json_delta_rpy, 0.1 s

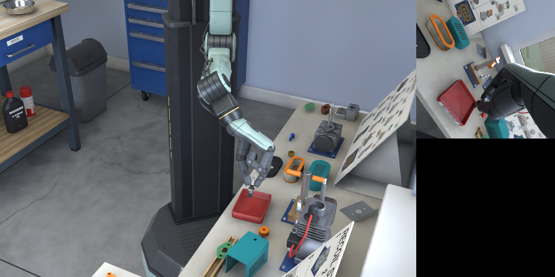R 536 -66 103, 36 -21 -91, 51 86 0, 0, tips 21 44 148, 22 69 150, 8 54 76, -13 52 67. Camera 1486 -505 887, -80 27 -53, 31 95 0

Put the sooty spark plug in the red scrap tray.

{"arm": {"position": {"x": -0.6, "y": -0.3, "z": -13.3}, "rotation": {"roll": -0.1, "pitch": -0.3, "yaw": 0.5}, "thumb": {"thumb_x": -0.5, "thumb_y": -2.0, "thumb_z": 1.0}}}
